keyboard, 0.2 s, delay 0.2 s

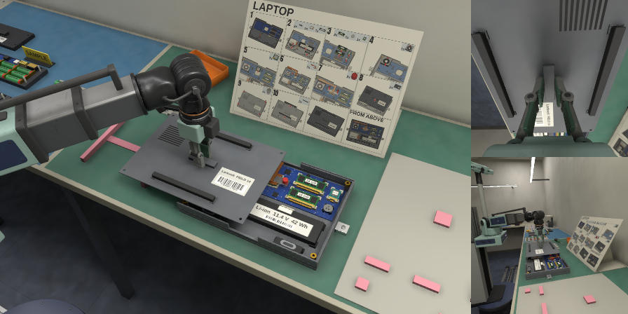R -120 753 689, -1 100 0, 47 0 88, 17. Base. Camera 820, -4 74 67, 100 6 0

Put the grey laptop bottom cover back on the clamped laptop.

> d41 s23 x17
